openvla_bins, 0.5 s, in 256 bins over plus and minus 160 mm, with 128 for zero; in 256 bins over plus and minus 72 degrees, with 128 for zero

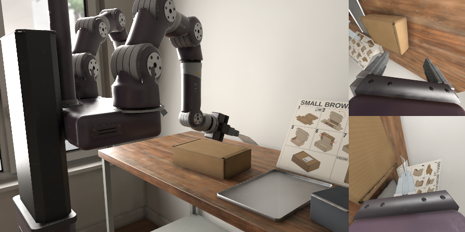R 225 64 1112, 76 26 59, 28 -96 7, 0. L -67 4 1353, 64 77 -4, -38 36 85, 94. Base. Camera 411, -3 -99 -16

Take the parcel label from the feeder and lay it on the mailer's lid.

56 128 163 129 121 124 0 128 128 128 128 128 128 254 128 128 128
